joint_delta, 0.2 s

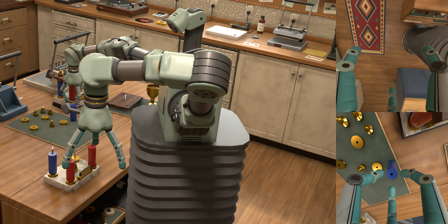R joints 88 65 -115 42 -94 84 -51, 451 -677 124, 0 0 -100, -100 -2 0, 44, tips 0 -31 147, 26 15 147, -26 15 147. L joints -2 130 12 122 -78 91 -84, 326 363 416, 0 0 -100, 0 -100 0, 142, tips 0 82 147, 71 -41 147, -71 -41 147. Torso joints 418. Base. Camera 314 1382 1019, -15 -90 -41, -99 12 9

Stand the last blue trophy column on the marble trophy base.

R458488513480524472500501t500500501i501500500m500500500 B500500500
